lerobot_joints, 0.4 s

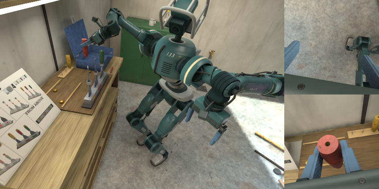R joints 127 53 -107 124 -119 101 99, 485 -295 1092, 67 -48 -57, -59 -81 -1, 32. L joints 26 112 -11 108 114 -99 12, 310 471 1044, 0 0 -100, 0 -100 0, 110. Torso joints 312. Base. Camera 755 639 1481, -50 -61 -61, -82 55 13
{"right_j1.pos": 127.2, "right_j2.pos": 52.9, "right_j3.pos": -106.8, "right_j4.pos": 123.8, "right_j5.pos": -119.1, "right_j6.pos": 100.7, "right_j7.pos": 99.0, "right_grip.pos": 29, "left_j1.pos": 25.8, "left_j2.pos": 112.4, "left_j3.pos": -11.1, "left_j4.pos": 107.9, "left_j5.pos": 114.4, "left_j6.pos": -98.5, "left_j7.pos": 12.5, "left_grip.pos": 100, "t1.pos": 311.7, "forward.pos": 0.0, "left.pos": 0.0, "turn_left.pos": 0.0}

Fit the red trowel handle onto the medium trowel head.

{"right_j1.pos": 135.8, "right_j2.pos": 42.6, "right_j3.pos": -109.3, "right_j4.pos": 122.7, "right_j5.pos": -107.5, "right_j6.pos": 104.9, "right_j7.pos": 108.2, "right_grip.pos": 0, "left_j1.pos": 25.7, "left_j2.pos": 112.4, "left_j3.pos": -10.9, "left_j4.pos": 107.9, "left_j5.pos": 114.5, "left_j6.pos": -98.6, "left_j7.pos": 12.5, "left_grip.pos": 100, "t1.pos": 311.6, "forward.pos": -0.1, "left.pos": 0.0, "turn_left.pos": 0.0}
